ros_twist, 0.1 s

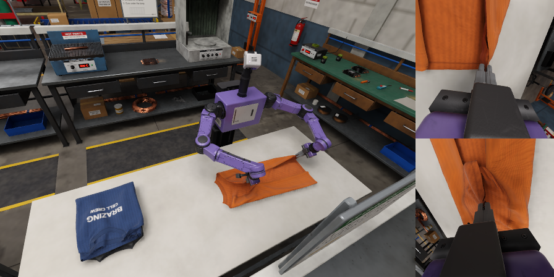R 522 -180 919, -31 19 -93, 94 -9 -33, 3. L 461 301 899, -43 -17 -89, -90 9 42, 5. Base. Camera 1046 -778 1909, -65 35 -67, 42 91 7

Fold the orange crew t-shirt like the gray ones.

right_twist: {linear: {x: 0.061, y: -0.008, z: -0.057}, angular: {x: 0.02, y: 0.22, z: 0.04}}
right_gripper: {position: 0.000}
left_twist: {linear: {x: 0.040, y: -0.004, z: -0.038}, angular: {x: 0.05, y: 0.30, z: 0.00}}
left_gripper: {position: 0.006}
cmd_vel: {linear: {x: 0.000, y: 0.000}, angular: {z: 0.00}}
